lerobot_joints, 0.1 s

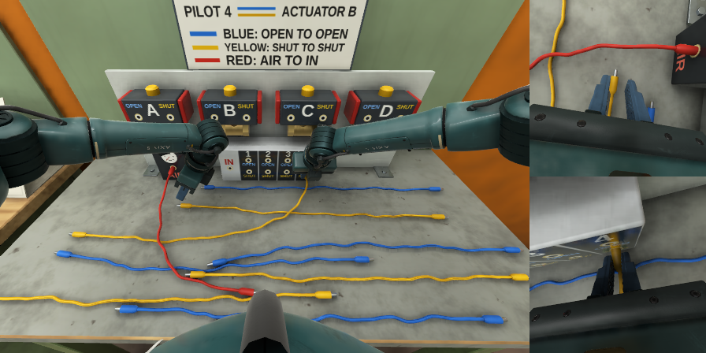R joints 100 23 -124 84 -109 48 -106, 612 -130 49, 49 0 -87, 0 -100 0, 12. L joints 92 25 -109 82 -105 97 -38, 524 223 65, 4 52 -85, 99 -10 -1, 23. Torso joints 357. Base. Head 0 42. Camera 113 0 492, 74 0 -67, 0 -100 0
{"right_j1.pos": 99.7, "right_j2.pos": 22.9, "right_j3.pos": -124.3, "right_j4.pos": 83.8, "right_j5.pos": -109.1, "right_j6.pos": 48.1, "right_j7.pos": -105.9, "right_grip.pos": 11, "left_j1.pos": 91.8, "left_j2.pos": 24.8, "left_j3.pos": -109.3, "left_j4.pos": 81.9, "left_j5.pos": -104.6, "left_j6.pos": 96.9, "left_j7.pos": -38.2, "left_grip.pos": 21, "t1.pos": 357.1, "forward.pos": 0.0, "left.pos": 0.0, "turn_left.pos": 0.0, "pan.pos": 0.0, "tilt.pos": 42.0}

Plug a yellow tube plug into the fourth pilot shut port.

{"right_j1.pos": 99.8, "right_j2.pos": 23.1, "right_j3.pos": -124.4, "right_j4.pos": 84.6, "right_j5.pos": -110.2, "right_j6.pos": 47.9, "right_j7.pos": -104.9, "right_grip.pos": 0, "left_j1.pos": 91.8, "left_j2.pos": 24.8, "left_j3.pos": -109.3, "left_j4.pos": 81.9, "left_j5.pos": -104.6, "left_j6.pos": 96.9, "left_j7.pos": -38.2, "left_grip.pos": 21, "t1.pos": 357.2, "forward.pos": 0.0, "left.pos": 0.0, "turn_left.pos": 0.0, "pan.pos": 0.1, "tilt.pos": 42.0}
